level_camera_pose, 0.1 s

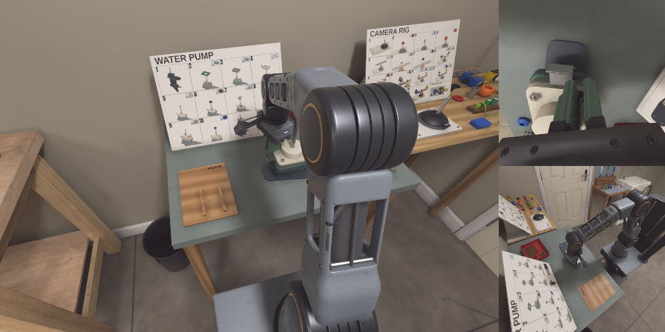R 68 494 516, 0 100 0, -54 0 84, 9. Base. Head -14 49. Camera 590, 0 75 66, 100 0 0
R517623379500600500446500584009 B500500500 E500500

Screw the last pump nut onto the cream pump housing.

R517623381500600500496500600000
